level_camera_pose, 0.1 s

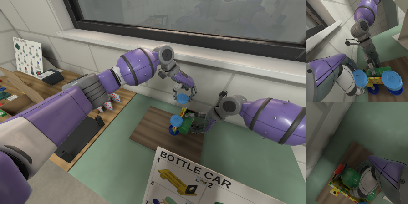R 183 476 339, -79 47 38, 40 88 -26, 43, tips 14 17 124, 21 75 126, 4 76 125, -13 75 122. L 143 369 399, 2 100 -3, -100 3 8, 50, tips 15 -15 125, 23 -79 126, 6 -80 125, -11 -43 56. Base. Camera 566, 0 71 71, 100 0 0
R546619335421547538540588474043t500500500i500500500m500500500r500500500 L536592350502600497400503508050t500500500i500500500m500500500r500500500 B500500500

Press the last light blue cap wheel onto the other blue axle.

R546624335421547538539588474028t501541485i500478494m501487496r500492498 L539602349503600496400503507035t501479496i499511499m500510498
